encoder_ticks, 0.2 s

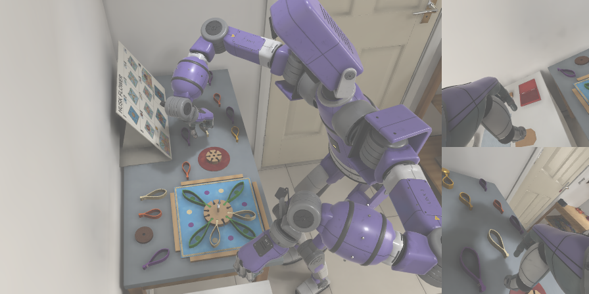R joints 130 60 -123 105 -77 101 22, 366 -341 62, 0 0 -100, -94 -35 0, 24, tips 15 19 124, 15 74 125, 6 44 74, -10 40 66. L joints 124 75 -83 122 69 -74 50, 498 283 221, 0 0 -100, -100 -1 0, 20, tips 15 -22 124, 15 -71 125, 7 -43 74, -10 -40 66. Torso joints 394. Base. Camera 742 634 1106, -29 -61 -74, -90 43 -1
3529,2735,652,3247,1175,3193,2295,24,15,19,124,15,74,125,6,44,74,-10,40,66,3457,2902,1101,3437,2835,1205,2612,20,15,-22,124,15,-71,125,7,-43,74,-10,-40,66,394,0,0,2048

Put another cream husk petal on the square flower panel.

3534,2849,650,3215,1196,3198,2336,24,15,19,124,15,73,126,6,44,75,-10,40,66,3457,2902,1101,3436,2835,1204,2612,20,15,-22,124,15,-71,125,7,-44,74,-10,-41,65,394,0,0,2048
